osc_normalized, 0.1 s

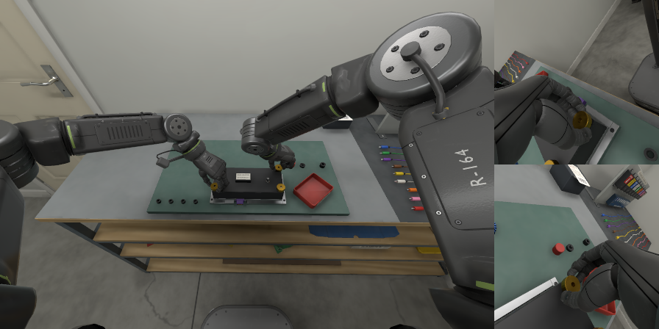R 532 -101 92, 0 -1 -100, 44 -90 1, 20, tips 13 23 105, 20 55 106, 5 56 106, -8 34 55, -18 33 50. L 457 99 90, 0 1 -100, 39 92 1, 20, tips 12 -22 104, 20 -54 105, 6 -55 105, -8 -34 55, -18 -33 49. Base. Head 0 49. Camera 133 1 560, 66 0 -75, 0 -100 0

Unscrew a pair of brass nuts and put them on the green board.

[-0.001, 0.000, 0.003, 0.002, 0.001, 0.278, 0.91, 0.000, 0.007, -0.004, 0.000, 0.000, 0.000, 0.000, 0.000, 0.000, 0.000, 0.000, -0.008, 0.000, 0.000, 0.000, 0.001, -0.003, -0.003, -0.001, -0.002, 0.289, 0.90, 0.000, 0.000, 0.000, 0.000, 0.000, 0.000, 0.000, 0.000, 0.000, 0.000, 0.000, 0.000, 0.003, 0.002, -0.006, 0.000, 0.000, 0.000, 0.000, 0.000]
